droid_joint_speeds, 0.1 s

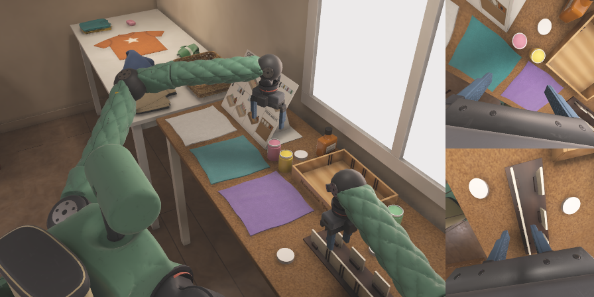R joints 123 75 -105 133 107 -97 -9, 524 -359 130, 0 0 -100, 92 -40 0, 45. L joints 112 32 -93 92 109 -98 61, 797 82 231, 0 0 -100, 0 -100 0, 110. Torso joints 487. Base. Camera -282 -662 1057, 60 54 -59, 65 -76 -4

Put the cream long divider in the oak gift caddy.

[-0.20, 0.11, -0.07, 0.05, -0.25, 0.13, -0.03, 0.72, 0.00, 0.00, 0.00, 0.00, 0.00, 0.00, 0.00, 0.00, 0.000, 0.000, 0.000, 0.00]
